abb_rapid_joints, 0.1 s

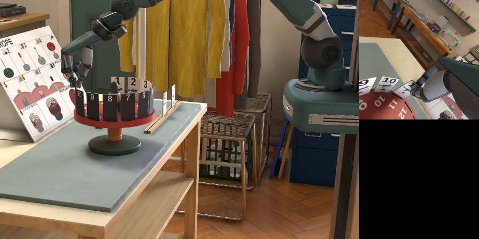R joints -15 35 84 20 6, 717 197 189, 7 8 -99, 98 18 8, 0, tips 15 38 124, 17 51 126, 6 44 69. Torso joints 600. Camera 363 1689 541, 5 -96 -28, -100 -6 2
MoveAbsJ [-15.2,34.8,83.7,19.5,6.0], vmax, fine, tool0;
g_MoveTo 0.0;
Set_thumb [15.5,38.1,124.2];
Set_index [17.1,51.4,125.7];
Set_middle [6.2,43.9,69.0];
Set_torso [600.1];

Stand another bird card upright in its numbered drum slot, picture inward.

MoveAbsJ [-15.0,35.7,82.9,20.7,6.9], vmax, fine, tool0;
Set_thumb [16.1,43.5,122.7];
Set_index [17.3,47.9,124.0];
Set_middle [6.2,43.9,68.9];
